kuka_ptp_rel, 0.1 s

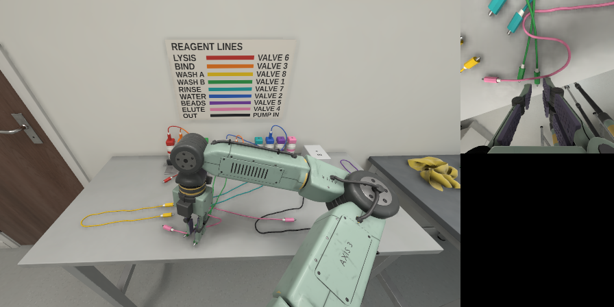R joints 45 95 -71 133 115 -97 -73, 500 133 910, -13 4 -99, -27 -96 0, 20. Torso joints 618. Base. Head 6 36. Camera 243 9 1364, 81 8 -58, 10 -100 0

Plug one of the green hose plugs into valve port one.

PTP_REL {A1 0.05, A2 -0.67, A3 -1.03, A4 0.86, A5 -1.17, A6 0.50, A7 0.38}
GRIP(17.9)
